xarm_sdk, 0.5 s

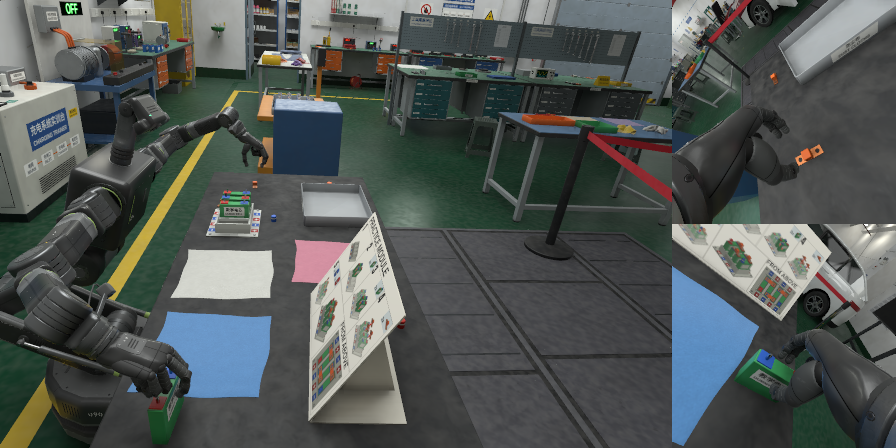R 448 -782 883, 21 -1 -98, 98 -5 21, 42, tips 15 19 124, 24 76 125, 7 76 125, -10 40 66, -21 39 59. L 477 449 901, 0 -1 -100, -99 -12 0, 49, tips 15 -15 124, 24 -79 125, 6 -79 125, -10 -41 66, -21 -39 59. Base. Camera 674 -1367 1513, 9 90 -44, 100 -6 8
right.set_servo_cartesian([448.0, -782.0, 882.9, 167.9, -0.1, 87.4])
right.set_gripper_position(371)
right.move_thumb(15.2, 18.9, 124.1)
right.move_index(23.9, 75.9, 125.3)
right.move_middle(6.5, 75.7, 125.0)
right.move_ring(-9.9, 40.2, 65.6)
right.move_little(-21.1, 39.5, 59.0)
left.set_servo_cartesian([476.9, 449.4, 901.1, 179.9, -0.3, -82.8])
left.set_gripper_position(436)
left.move_thumb(14.5, -14.7, 124.0)
left.move_index(23.9, -78.9, 125.1)
left.move_middle(6.2, -79.0, 124.8)
left.move_ring(-9.8, -40.7, 65.6)
left.move_little(-21.5, -39.1, 59.2)
base.move(0.0, 0.0, 0.0)

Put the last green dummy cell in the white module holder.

right.set_servo_cartesian([448.3, -782.3, 874.6, 167.9, -0.2, 87.4])
right.set_gripper_position(385)
right.move_thumb(15.2, 17.3, 124.5)
right.move_middle(6.6, 75.4, 124.9)
right.move_ring(-9.9, 40.1, 65.6)
right.move_little(-21.4, 39.5, 58.7)
left.set_servo_cartesian([476.7, 449.4, 901.1, 179.9, -0.4, -82.8])
left.set_gripper_position(438)
left.move_thumb(14.6, -14.5, 124.0)
left.move_index(23.9, -78.7, 125.1)
left.move_middle(6.2, -79.1, 124.7)
left.move_ring(-9.8, -40.8, 65.4)
left.move_little(-21.3, -39.1, 59.2)
